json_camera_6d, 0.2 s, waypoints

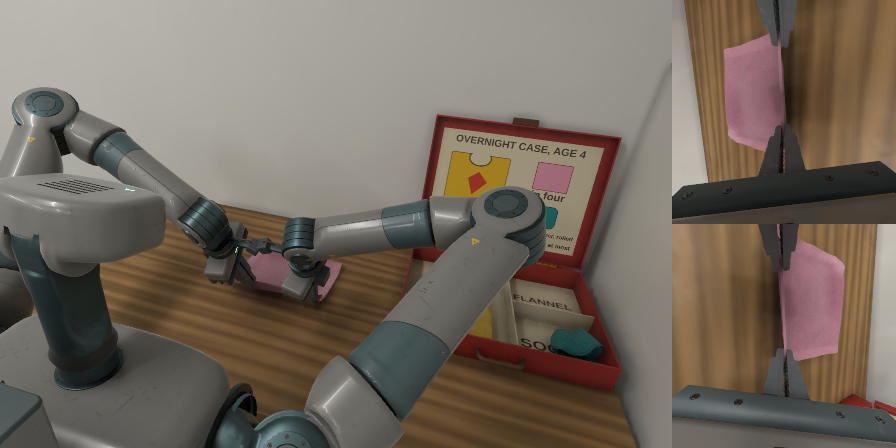R -57 162 977, 1 51 86, 43 -78 46, 4. L -207 134 1010, 16 54 83, -15 84 -52, 4. Base. Camera 651, 6 -88 -48
{"right": {"position": [-0.057, 0.162, 0.977], "rotation": [-0.901, -0.369, 0.226, 0.433, -0.776, 0.458], "gripper": 0.004}, "left": {"position": [-0.207, 0.134, 1.010], "rotation": [0.976, 0.047, -0.214, -0.153, 0.843, -0.516], "gripper": 0.004}, "base": [0.000, 0.000, 0.000]}

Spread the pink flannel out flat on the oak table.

{"right": {"position": [-0.064, 0.181, 0.963], "rotation": [-0.901, -0.367, 0.230, 0.433, -0.775, 0.460], "gripper": 0.000}, "left": {"position": [-0.213, 0.152, 0.996], "rotation": [0.977, 0.048, -0.210, -0.152, 0.842, -0.517], "gripper": 0.006}, "base": [0.000, 0.000, 0.000]}
